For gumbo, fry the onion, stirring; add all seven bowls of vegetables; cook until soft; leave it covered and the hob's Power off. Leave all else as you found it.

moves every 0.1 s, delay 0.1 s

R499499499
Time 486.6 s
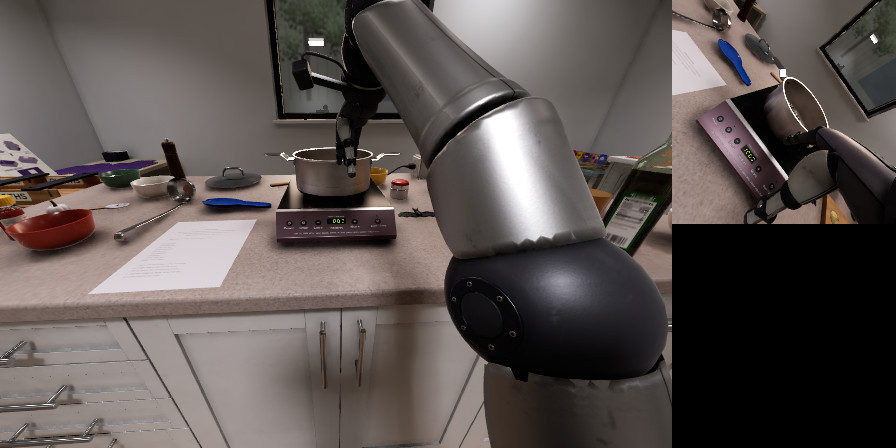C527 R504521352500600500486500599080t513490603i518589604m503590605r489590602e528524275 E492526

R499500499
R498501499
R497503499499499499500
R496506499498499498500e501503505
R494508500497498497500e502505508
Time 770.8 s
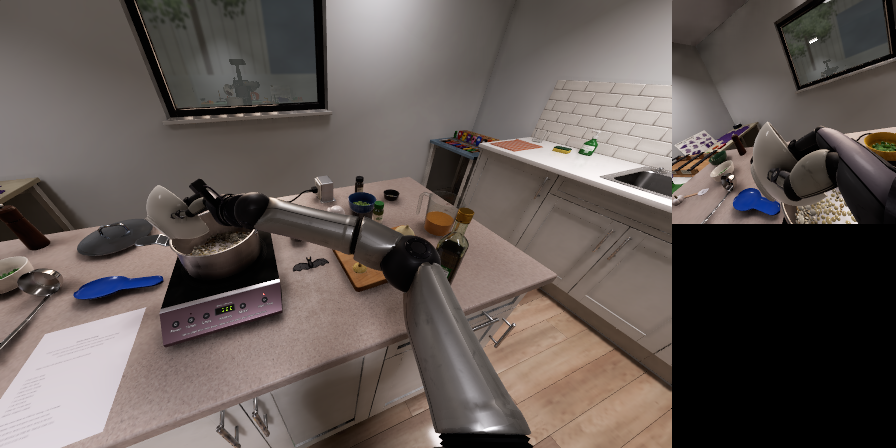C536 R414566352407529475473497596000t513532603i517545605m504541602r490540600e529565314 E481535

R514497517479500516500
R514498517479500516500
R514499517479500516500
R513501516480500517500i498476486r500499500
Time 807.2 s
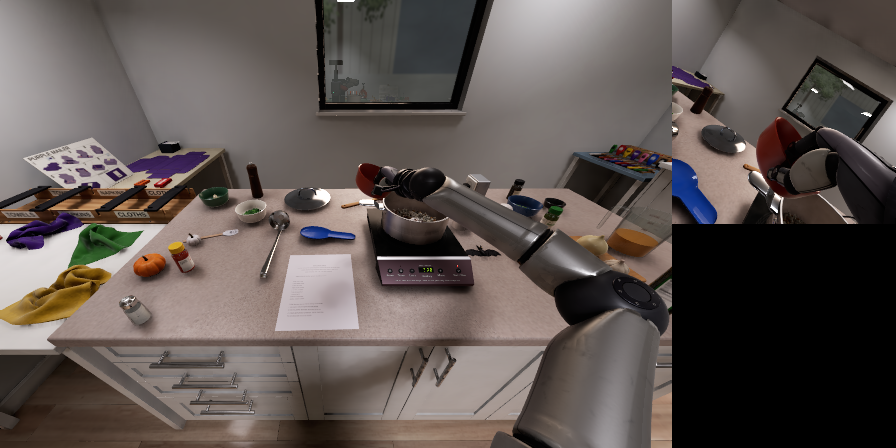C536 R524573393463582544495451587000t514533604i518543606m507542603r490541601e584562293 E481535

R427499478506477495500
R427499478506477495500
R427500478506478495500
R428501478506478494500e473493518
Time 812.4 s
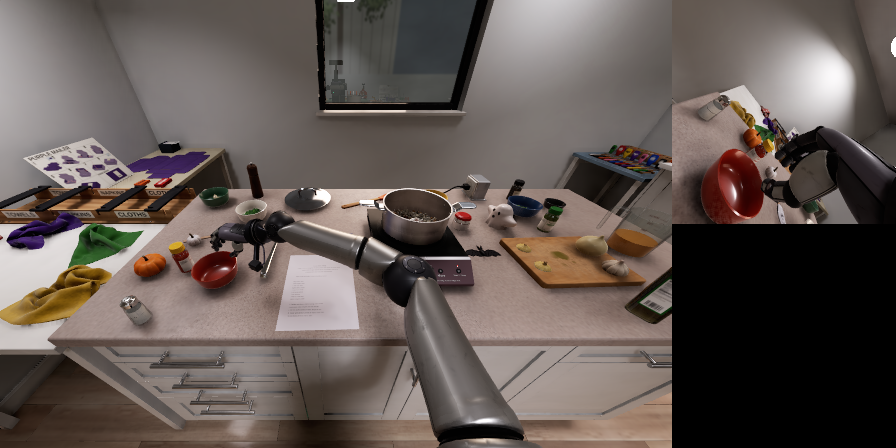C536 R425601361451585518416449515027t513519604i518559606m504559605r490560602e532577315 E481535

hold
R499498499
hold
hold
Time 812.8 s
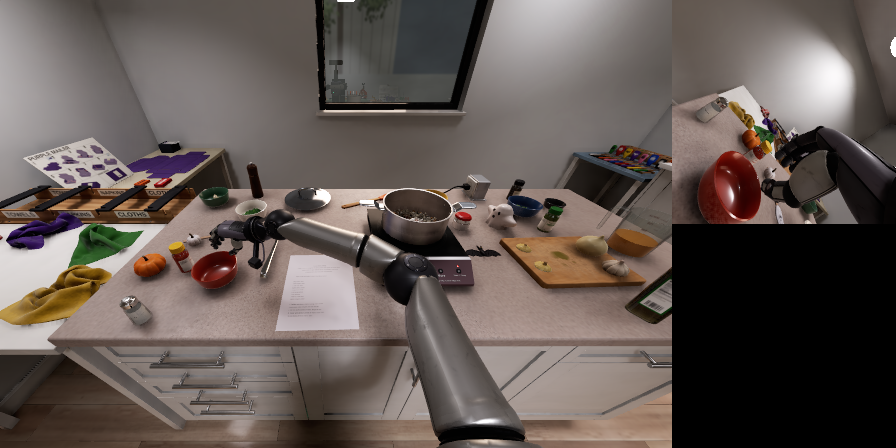C536 R426599361451586518416449516027t513519604i518559606m504559605r490560602e532576315 E481535

hold
B504504503
B511512509
B520521515
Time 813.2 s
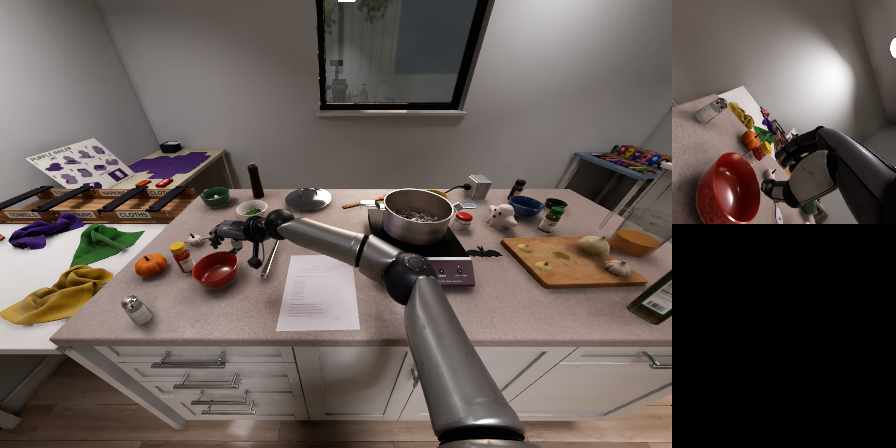C536 R425599361451585518416448515027t513519604i518559606m504559605r490560602e531576315 E481535

B528529521
B535536526
B539542531
B543547533
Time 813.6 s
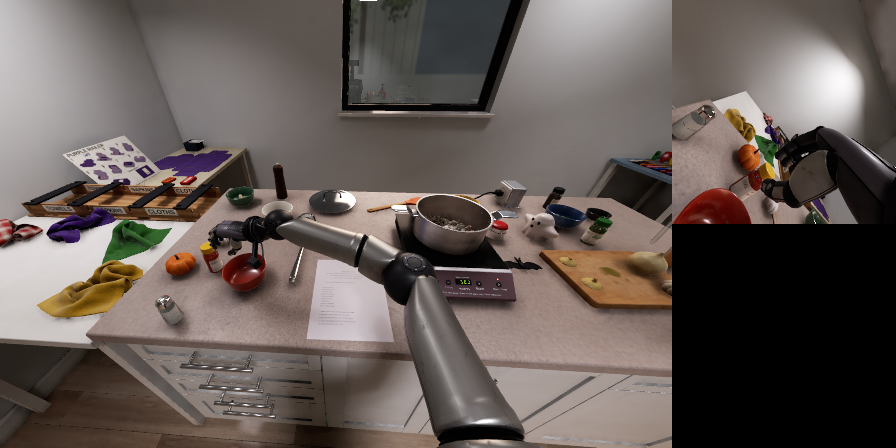C536 R425599360451585518416449515027t513519604i518559606m504559605r490560602e535576314 E481535

B545549535
B546550536
B544549535
B542546533
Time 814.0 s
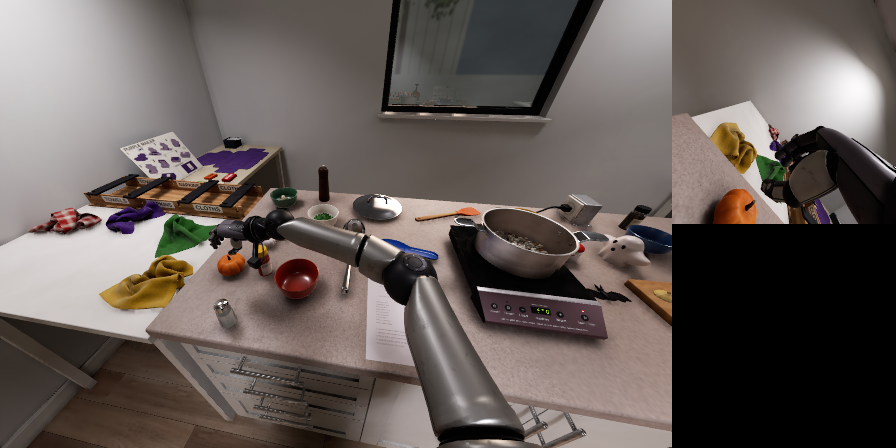C536 R425599360451586518416449515027t513519604i518559606m504559605r490560602e532576315 E481535

B538541530
B534536526
B527529521
B520521516
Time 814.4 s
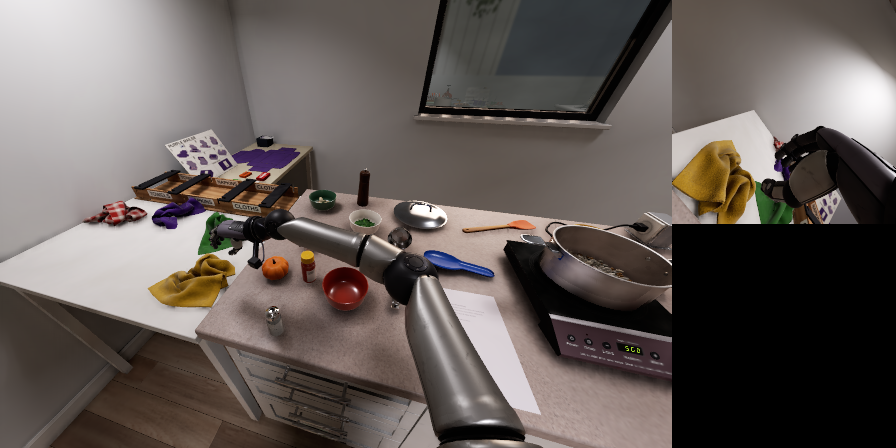C536 R426599360451586518416449516027t513519604i518559606m504559605r490560602e533576315 E481535

B511512509
hold
hold
hold
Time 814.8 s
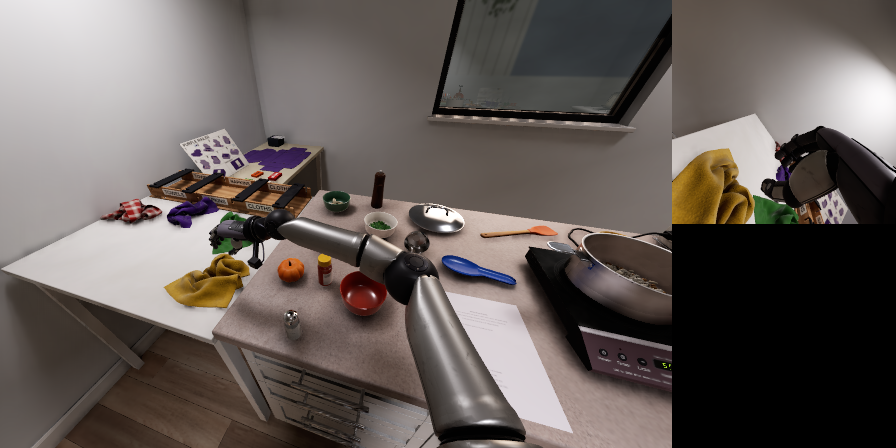C536 R426599360451586518416449516027t513519604i518559606m504559605r490560602e533576315 E481535

hold
hold
hold
hold
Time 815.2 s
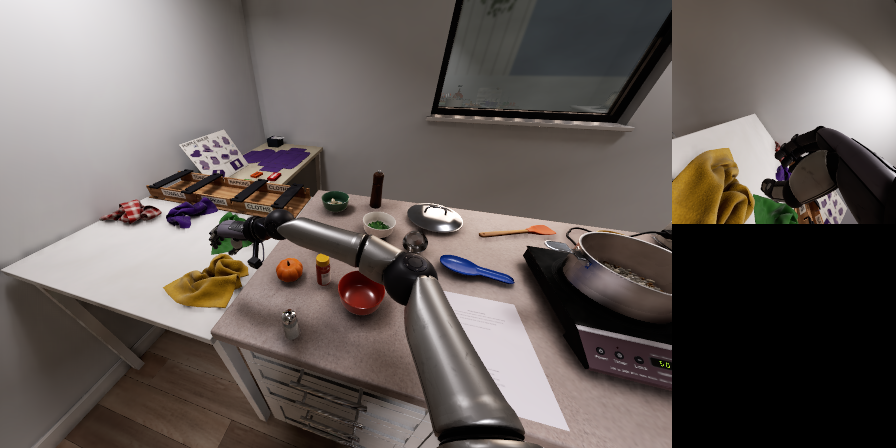C536 R426599361451585518416449515027t513519604i518559606m504559605r490560602e532576315 E481535

hold
E494500
E473500
E442500
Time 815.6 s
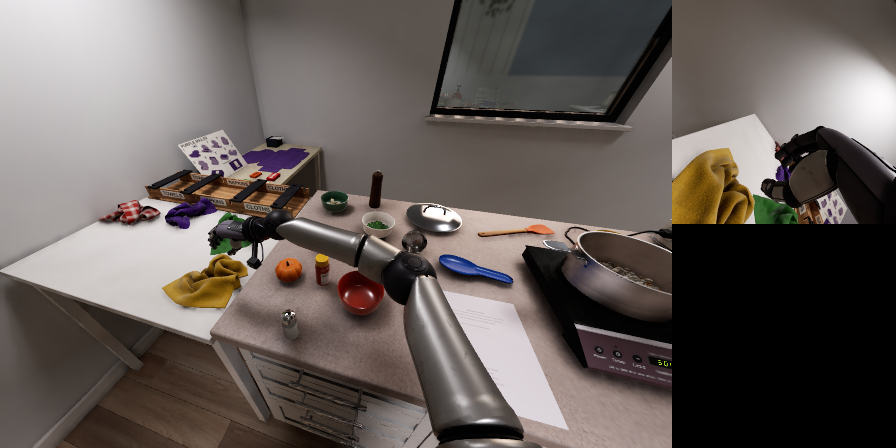C536 R424599360451585517415449515027t513519604i518559606m504559605r490560602e531576316 E481535

E412500
E395500
E399500
E424500
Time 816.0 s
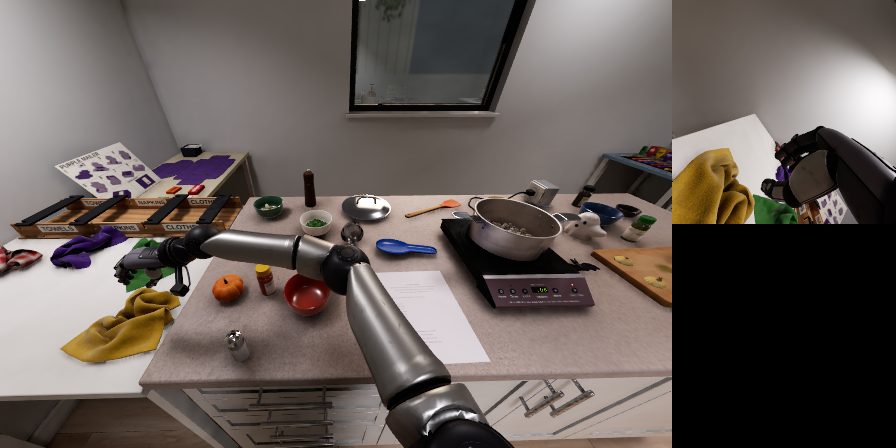C536 R383599326448585499416449485027t513519604i518559606m504559605r490560602e499576321 E461535

hold
hold
hold
hold
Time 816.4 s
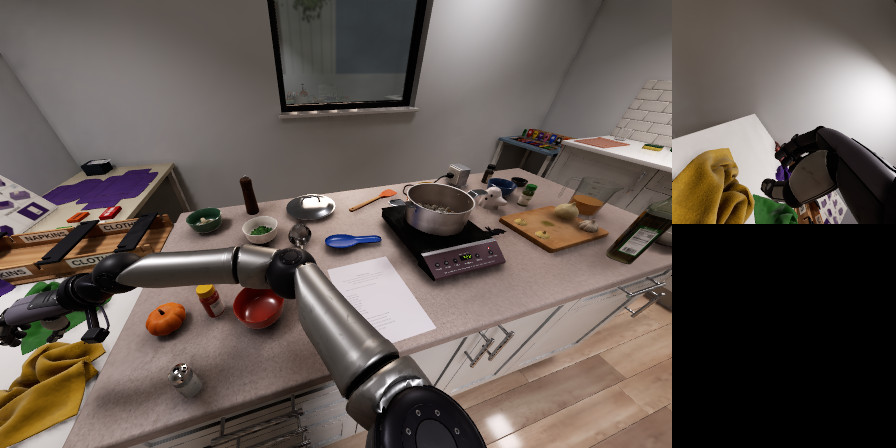C536 R366599300449585489420449468027t513519604i518559606m504559605r490560602e480576319 E449535

hold
hold
hold
R504500505500502500500t500499500i500502500m500501500r500501500
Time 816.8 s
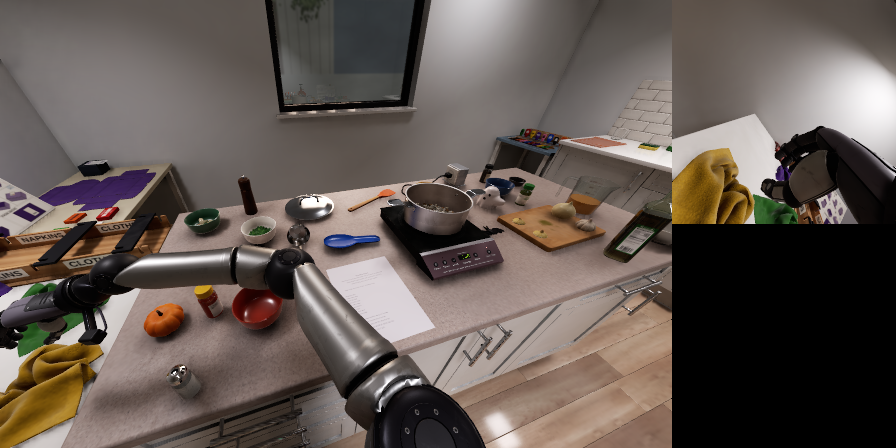C536 R366599300449585489421449468027t513519604i518559606m504559605r490560602e480576318 E449535

R510501513500505499500
R519502527499510499500
R528503540499514498500m500501500
R535505551498518498500e537477518
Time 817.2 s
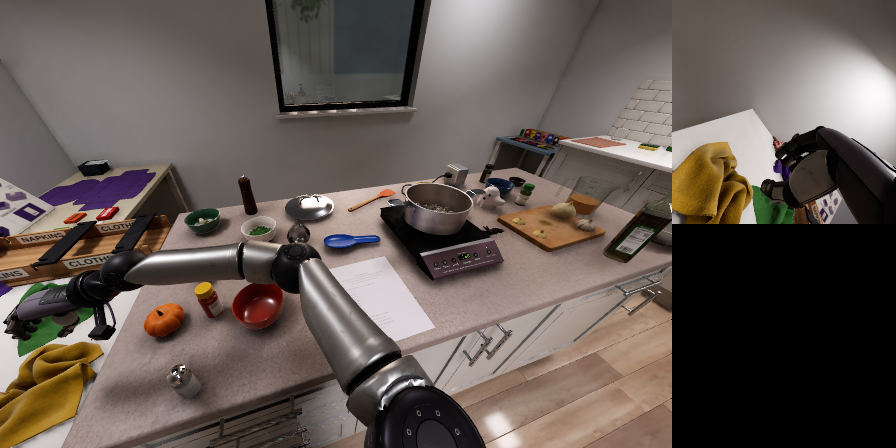C536 R369600305449586491418449473029t513519604i518561606m504560605r490561602e483575320 E449535

R539506557498520497500e540475516
R541506560498521497500e540475513
R541506560498522497500e538477510
R541506561498522497500e536485509
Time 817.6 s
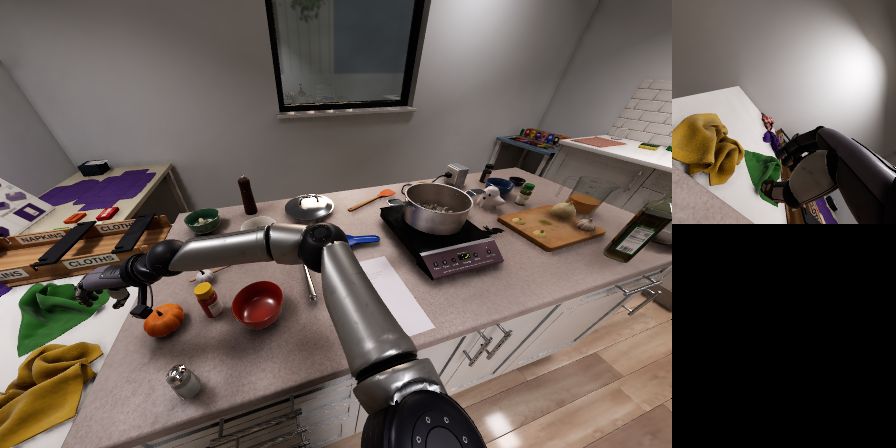C536 R379601320451587499414451489029t513519604i518561606m504561605r490561602e494567325 E449535

R541506560498522497500
R540505561498522497500
R540505561498522497500
R540506561498522497500
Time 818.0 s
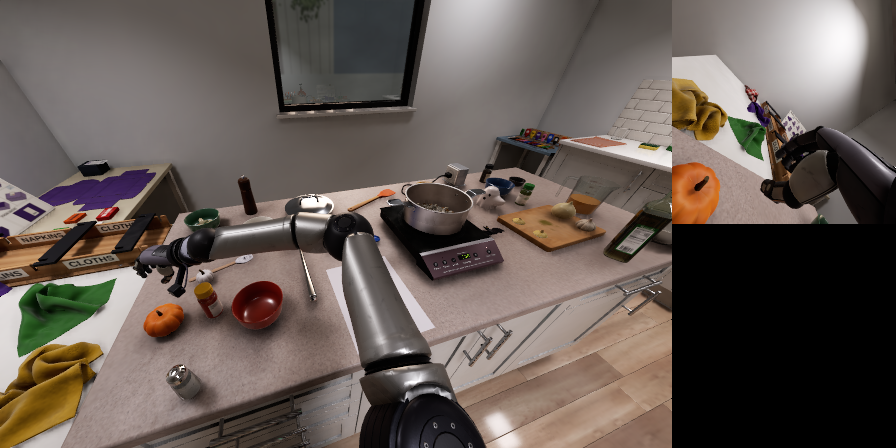C536 R393604342455589510412454513029t513518604i518561606m504561605r490561602e505563328 E449535

R540506561498522497500
R540506561498522497500
R540506562498522497500e519506503
R540506562499522497500e516508503
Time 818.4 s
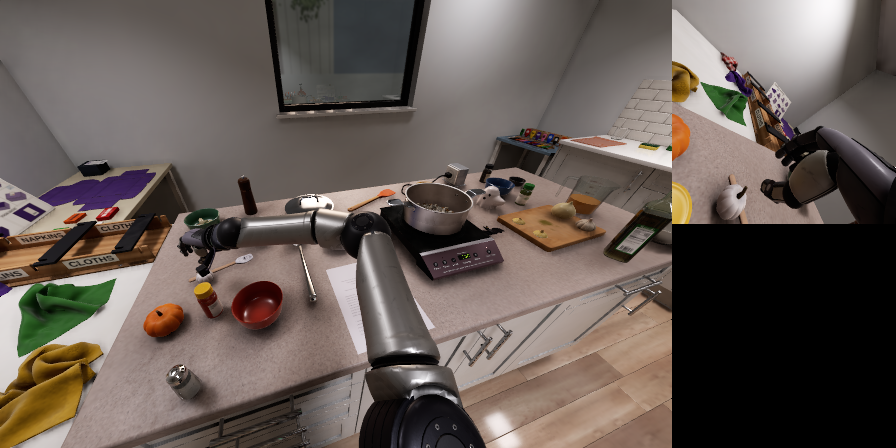C536 R404606360460590516416457532029t513518604i518561606m504561605r490561602e513564330 E449535

R540506562499522496500e512507502
R540506562499522496500e508505501
R540505561498522497500e504505501
R539505560498522497500
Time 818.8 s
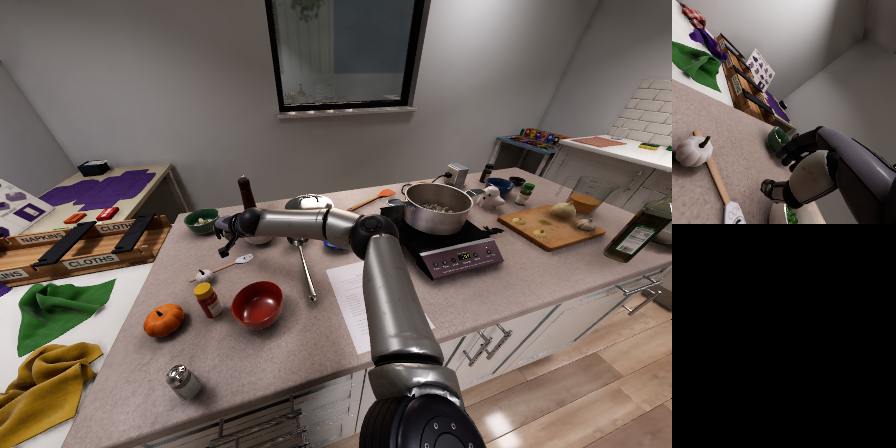C536 R418608382469592524425461554029t513518604i518561606m504561605r490561602e517566330 E449535

R537505556498521497500
R530504546499517498500
R522503533500512498500
R513501519500507499500
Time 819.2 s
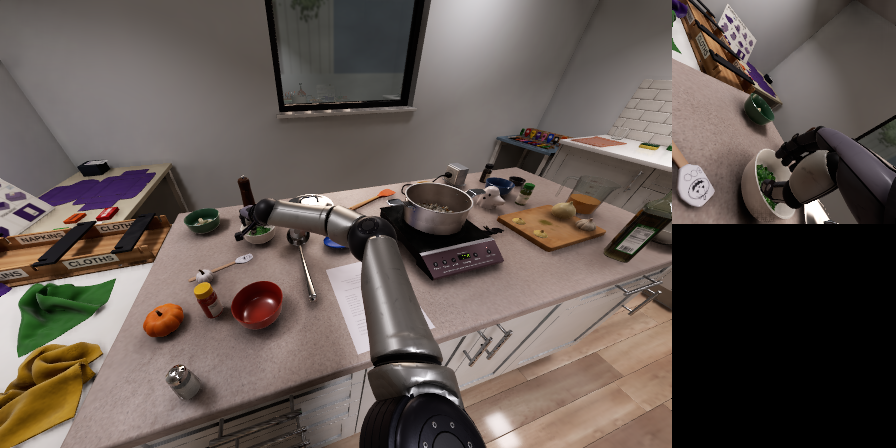C536 R429610399477593527437464569029t513518604i518561606m504561605r490561602e516567331 E449535

hold
hold
hold
hold
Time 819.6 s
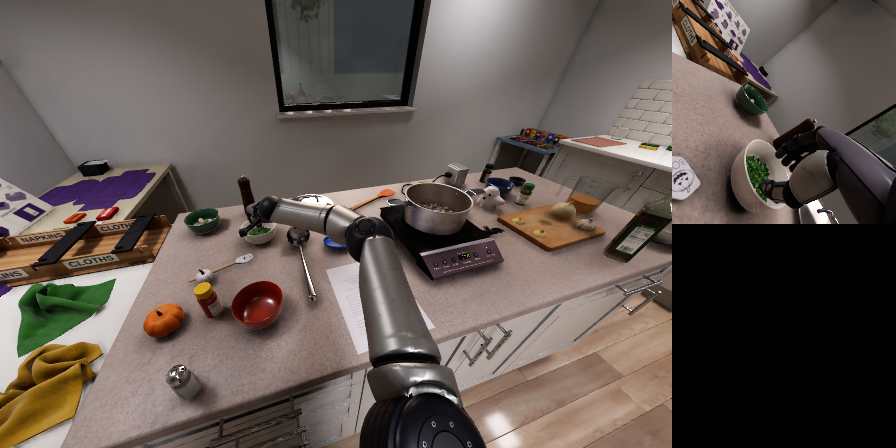C536 R431610403479594528440465572029t513518604i518561606m504561605r490561602e515568331 E449535

hold
R500503500
R501508501
R502517502
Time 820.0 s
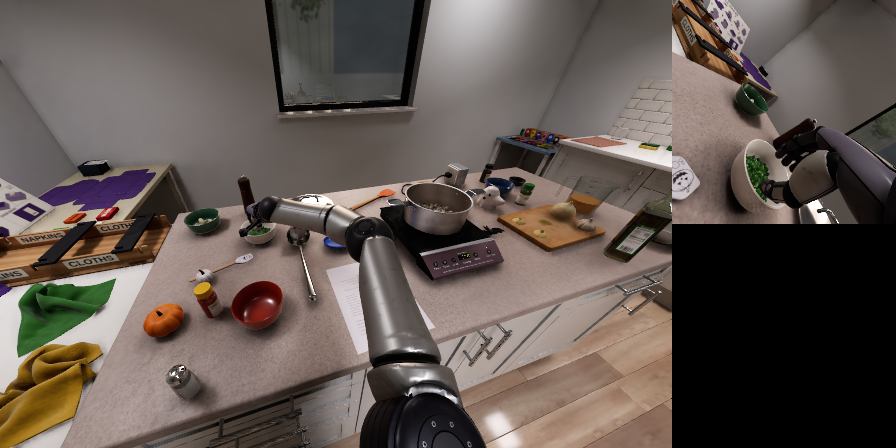C536 R431611403479594528440465572029t513518604i518561606m504561605r490561602e515568331 E449535

R502525503
R502529504
R501529505
R499526505
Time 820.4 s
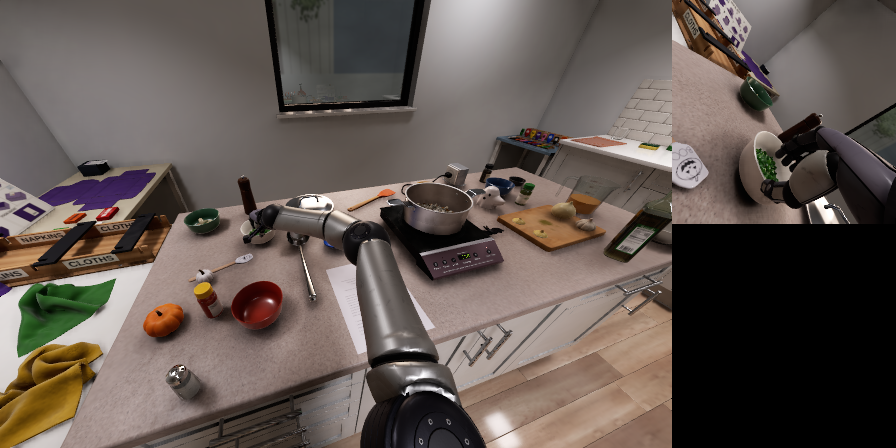C536 R432619405479594528440465572029t513518604i518561606m504561605r490561602e514570331 E449535

R498524505
R498522505
R498521504
R498515503
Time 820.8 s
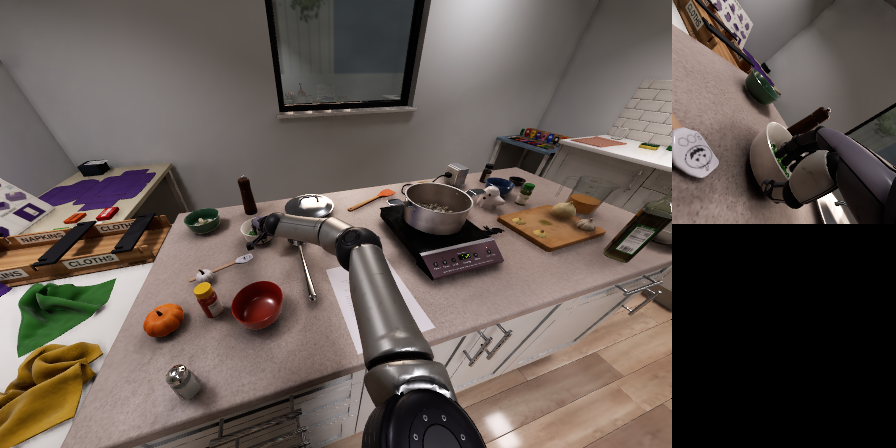C536 R431626407479594528440465572029t513518604i518561606m504561605r490561602e511574331 E449535

R499508501
hold
Rt500504500i500495500m500496500r500496500
Ri500494500m500495500r500495500
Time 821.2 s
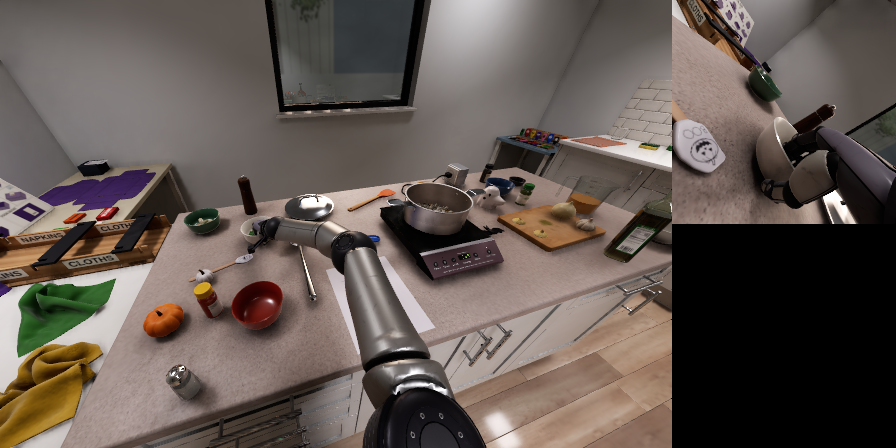C536 R431630407479594528440465572029t513519604i518561606m504561605r490561602e508576331 E449535

Rt500504500i500494500m500495500r500495500
Rt500504501i500494500m500495500r500495500
Ri500494500m500495500r500495500
Rt500504500i500494500m500495500r500495500
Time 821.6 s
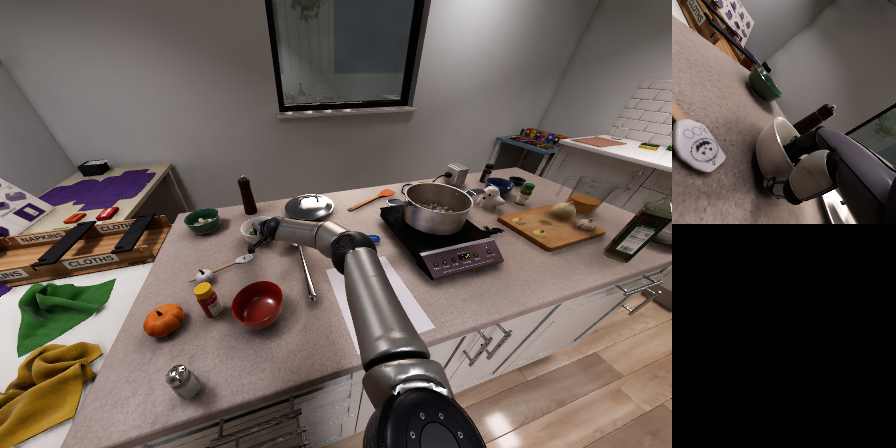C536 R431630407479594528440465572018t513523605i518553606m504555605r490554602e508576331 E449535

Rt500506500i500493500m500494500r500495500
Rt500507500i500493500m500494500r500495500
Rt500506500i500495500m500494500r500495500
Rt500506500i499499499m500494500r500495500
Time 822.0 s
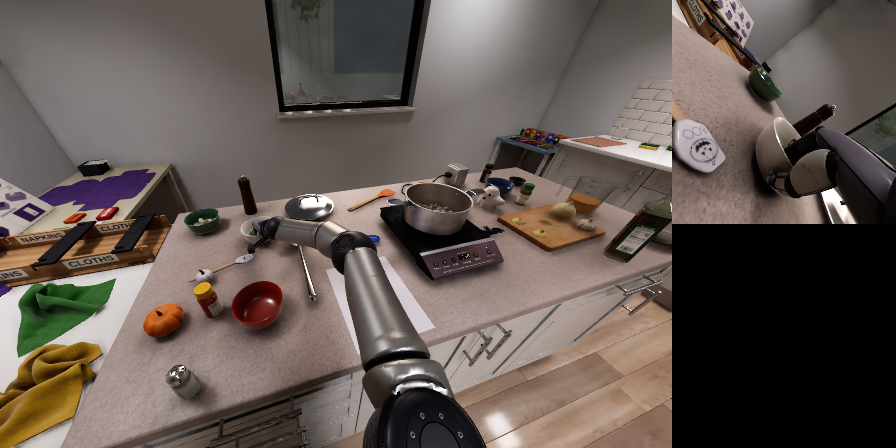C536 R431629407479594528440465572005t513529605i518548607m504548606r490548602e508576331 E449535

R500498498i499498499m500497500r500494500
R500490498t501518493i499486495m500496498r500493500
R500481498t504531483i498477490m500493495e506496501
R501470497t504531482i498477489r501494497
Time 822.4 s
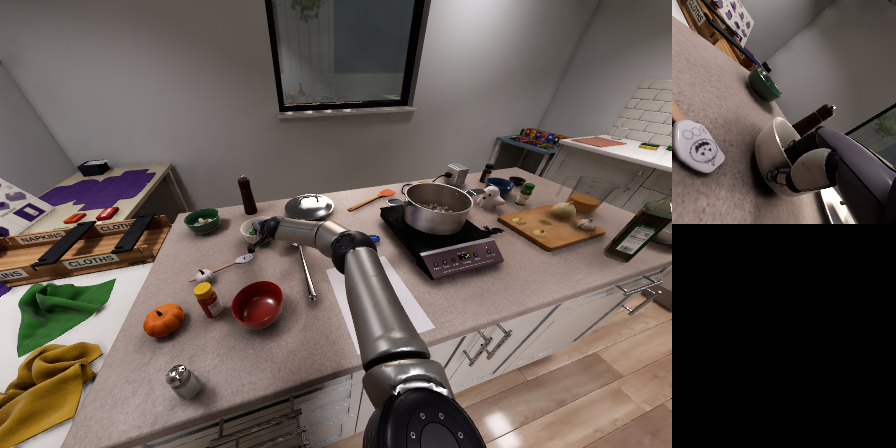C536 R431629407479594528440465572000t513533605i519546606m504543605r489543603e508576330 E449535

R502463495t503532481i497477488r501492496
R503459493t504535478i497476487m501494496r502489495
R503459492501500500500t505538474i498474485m501493496r502491495
R502466493t505539473i498472484m501493496
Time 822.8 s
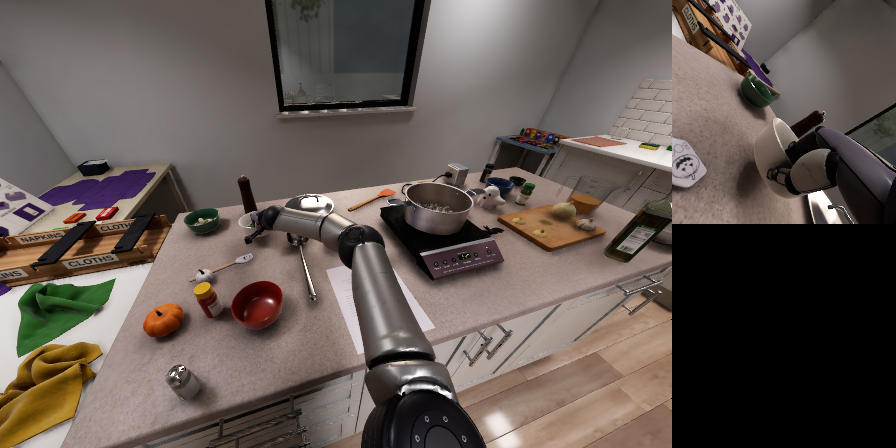C536 R431620407479594528440465572000t514533604i517545606m503541603r489542603e512572331 E449535

R502474495
R501484496r501493496
hold
hold
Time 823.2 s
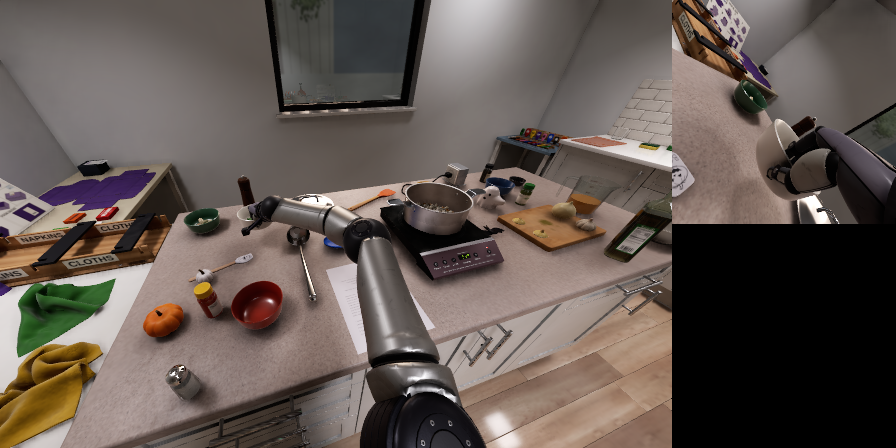C536 R432612405479594528440465572000t515534604i517545606m502541603r490541602e514568330 E449535

hold
hold
hold
hold
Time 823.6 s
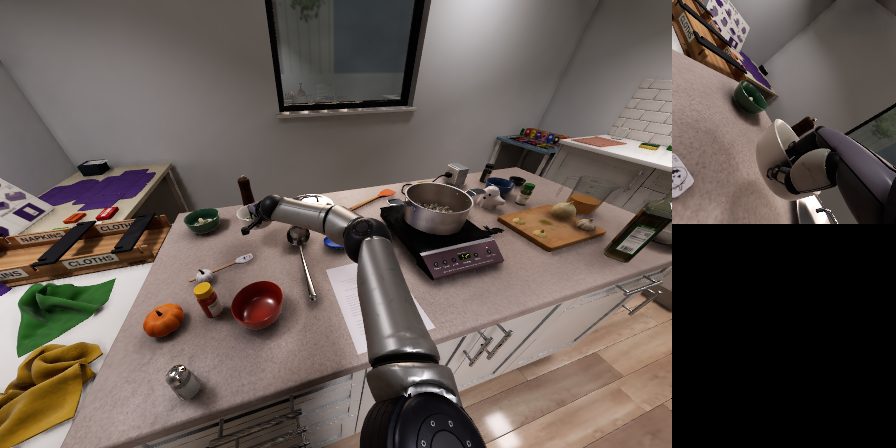C536 R432611405479594528440465572000t515534604i517545606m502541603r490541602e514568330 E449535

R500497498
Rt503538473i498471483m502495497
hold
hold
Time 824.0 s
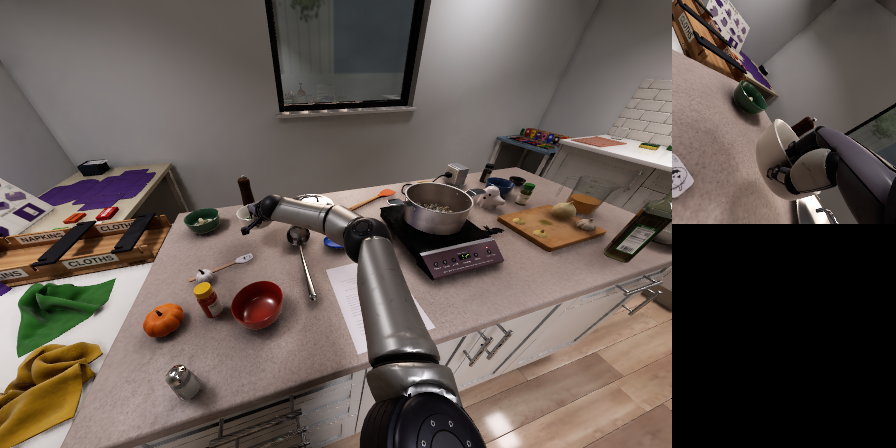C536 R432611405479594528440465572000t514534604i517545606m502541603r490541602e514568330 E449535

R503490498501501501500
R507481498501502501500
R515465499501503502500
R522450500501505502500
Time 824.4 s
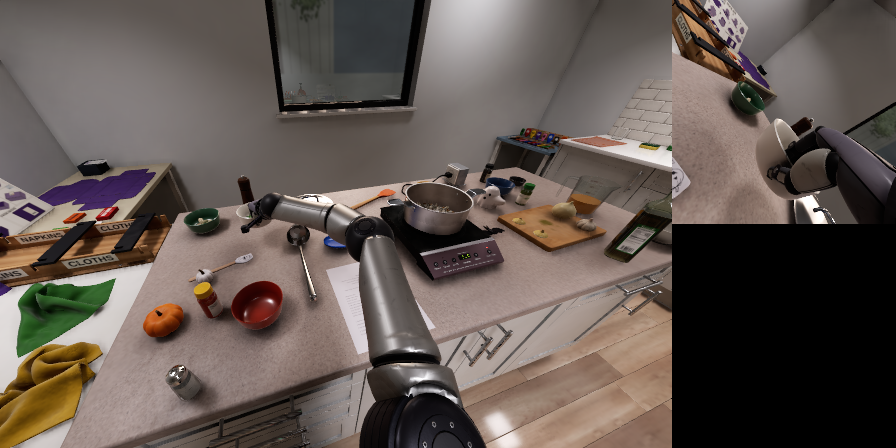C536 R433608405479593529441464573000t514534604i517545606m504541603r490541602e515567330 E449535

R527439501501506503500
R531434502501507503500e525484496
R536437502500507503500t502538474m500495498
R541443503500509504500
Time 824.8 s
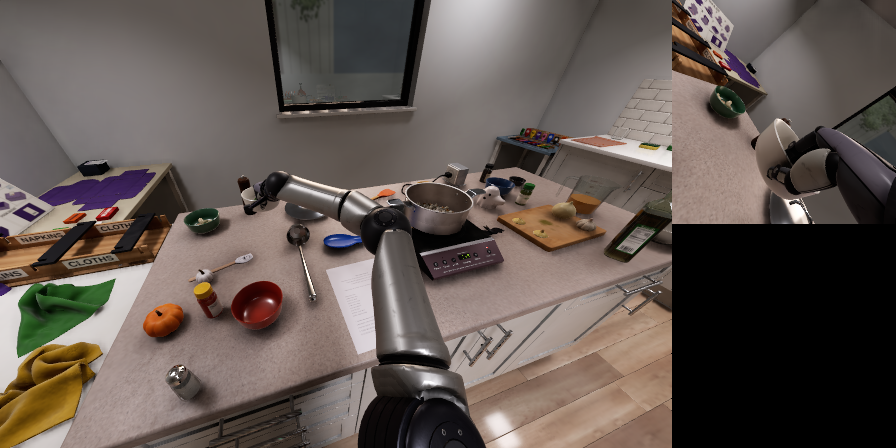C536 R441591406478593531447462576000t514534604i517545606m504541603r490541602e522562329 E449535

R548453503500510504500
R554462504501512505500
R561473504501513506500
R567483505501515507500
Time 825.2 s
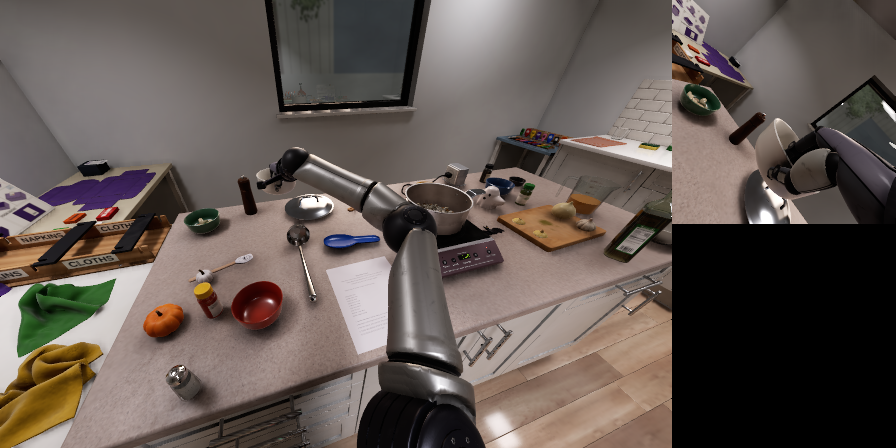C536 R456577408478592533457461581000t514534604i517545606m504541604r490541602e532559328 E449535

R571491506500516507500
R574495506500517507500
R575497506500517507500
R576498506501517507500
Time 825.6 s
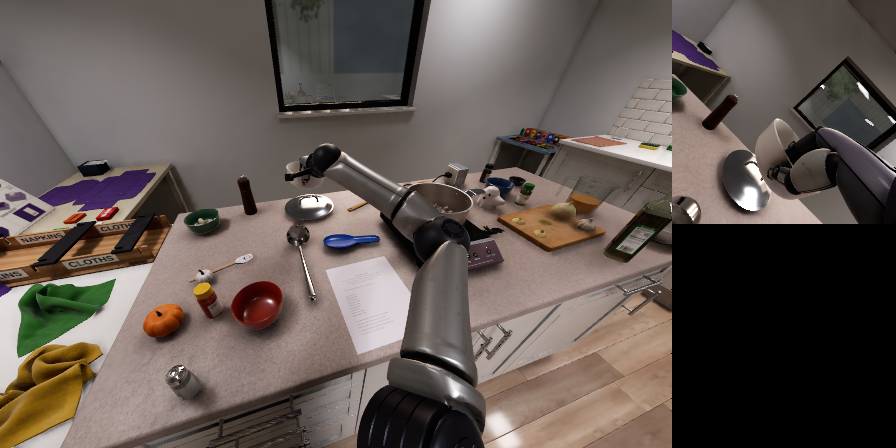C536 R477574410476590536475458587000t514534604i517545606m504541604r490541602e545564325 E449535

R576499506501517507500
R576499506501517507500t501538474i497471483m500496497r501492495
R576499507500517507500
R576499507500517507500
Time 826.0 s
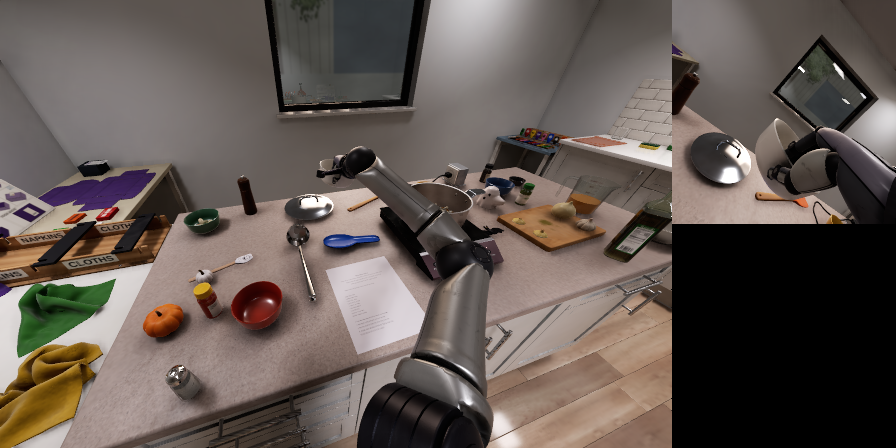C536 R501574413477588541494457590000t514534604i518545606m504541604r490541602e557574321 E449535

R577499507500517507500
R577499507501517507500
R576499506501517506500
R576499506501517506500
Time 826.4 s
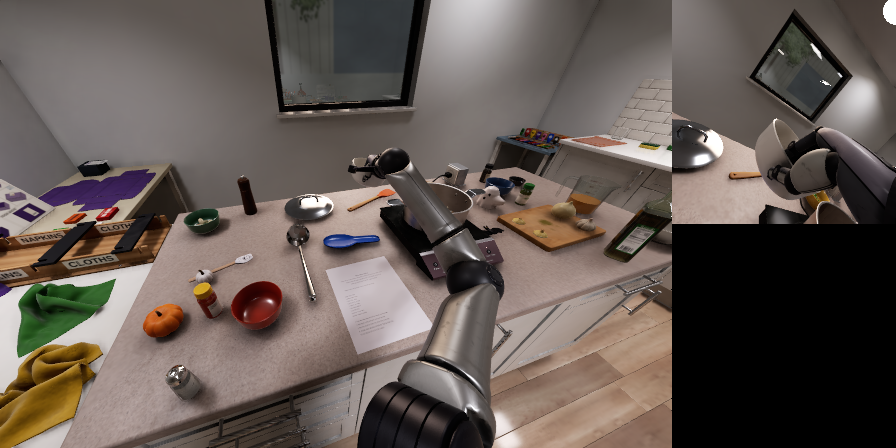C536 R525574416477586545514457589000t514534604i518545606m503541603r489541602e562582318 E449535

R576499506500517507500
R575499507500517507500
R570499506501516508500
R562499505501514510500
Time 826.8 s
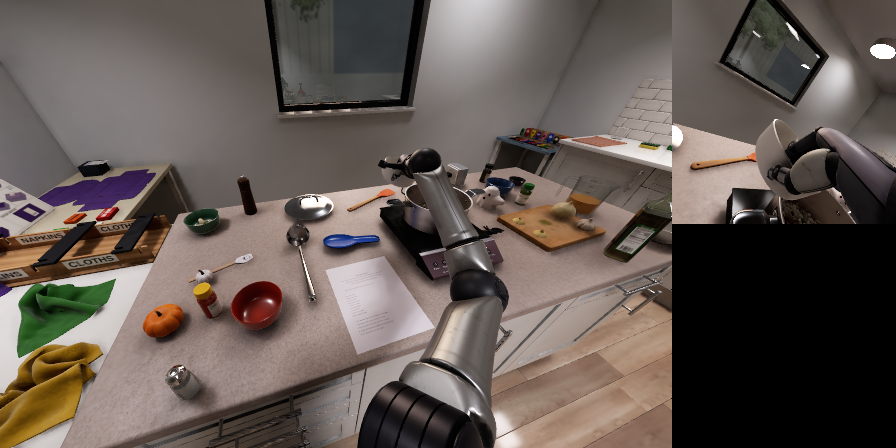C536 R549574419479585549533459585000t514534604i518545606m503541603r489541602e565586316 E449535

R545499503502511514500
R529499501503507519500
R514499500504504522500e505503495
R507499499505501524500t500538474m500497499e507503494
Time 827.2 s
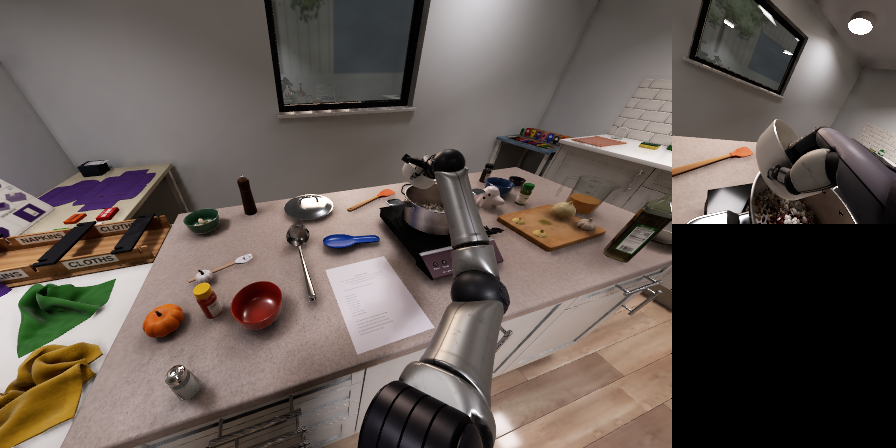C536 R562574421471580552548465580000t514534604i518545606m503541603r489541601e565587315 E449535

R504498498506500525500
R504497498506500526500
R505497497506500526500
R506497498506500526500
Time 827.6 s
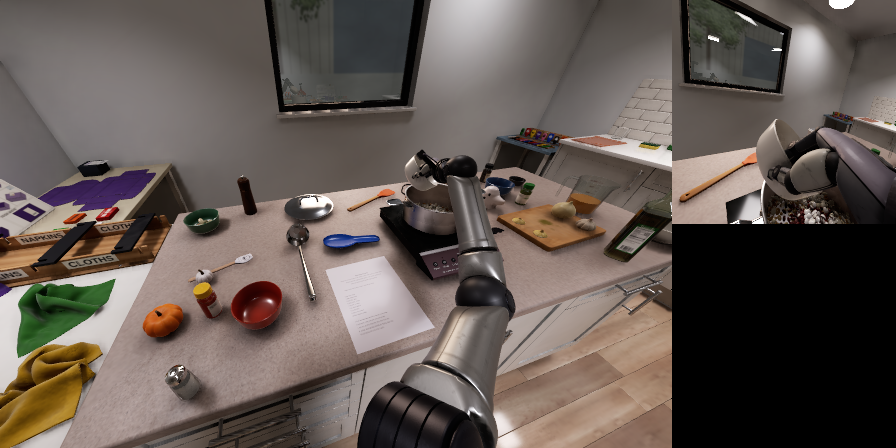C536 R564573421452567556557475578000t513534604i518546606m503541604r489541601e567589313 E449535

R507496497505500526500e503508494
R508495497505500526500
R509494496505500526500
R511495496506500526500
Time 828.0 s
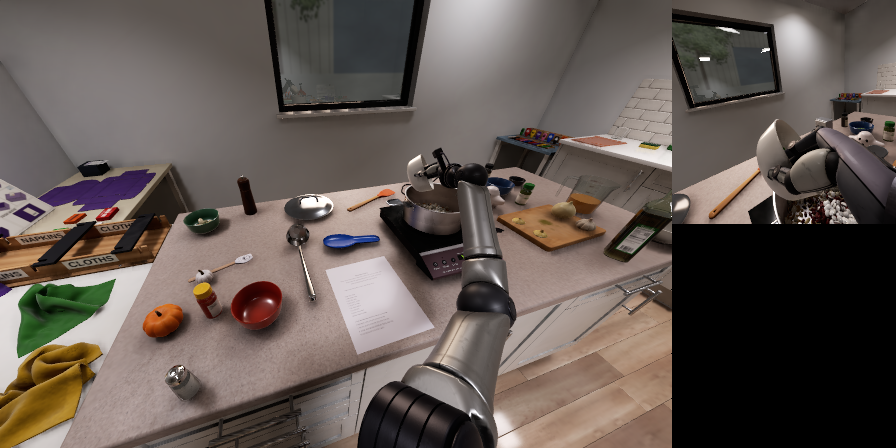C536 R566572420435548559562488577000t513534604i518546606m503541604r489541601e568592312 E449535

R512495496506500526500e504506495
R514495496506500526500
R515497496505500526500
R516497495505500526500e503505495
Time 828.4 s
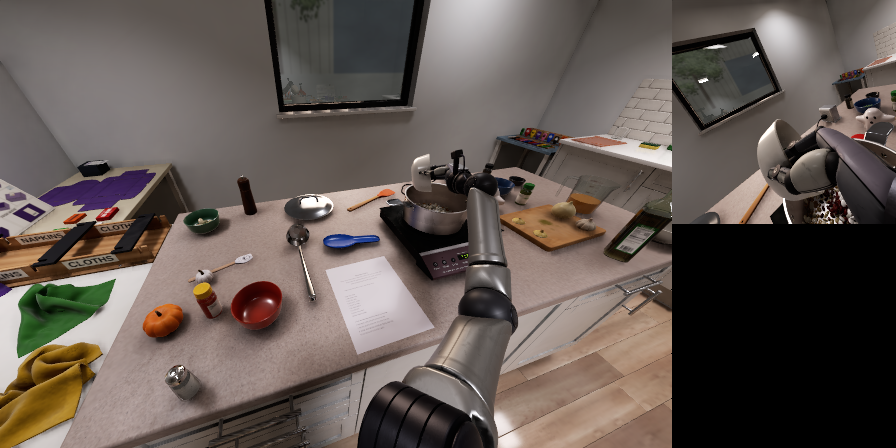C536 R569570420426528561564500577000t513534604i518546606m503541604r489541601e569594310 E449535

R517497495505500526500
R517498495505500526500
R518499495506501526500t499537475i496470482r502494497e503506495
R517500495506500526500
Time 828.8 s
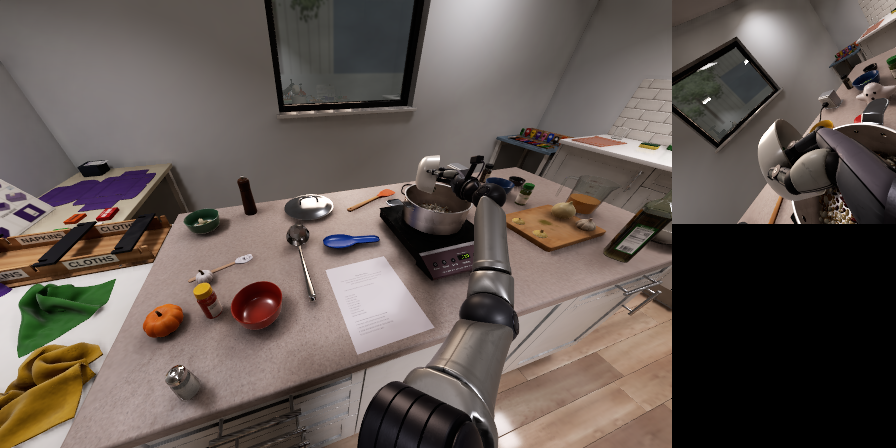C536 R575569419421500562561516578000t513534604i518546606m503541604r489540601e569596309 E449535

R517501495506500526500
R517502495505500526500e500507498
R516503496505500526500e499507498
R516504496505500526500e500506497
